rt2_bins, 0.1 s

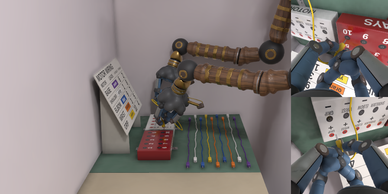R 707 -302 109, 38 29 -88, 65 59 48, 0, tips 0 17 150, 13 9 177, 0 -24 111, -13 -3 179. L 670 -68 89, 40 -39 -83, -59 59 -56, 0, tips 0 -18 149, 14 -1 179, 0 25 110, -13 0 178. Base. Camera 522 1474 600, 14 -96 -25, -99 -12 -6

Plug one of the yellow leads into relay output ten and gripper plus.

0 132 129 126 134 125 117 255 128 128 128 128 128 128 128 128 128 128 128 128 128 128 128 128 128 128 254 128 128 128 128 128 128 128 128 128 128 128 128 128 128 128
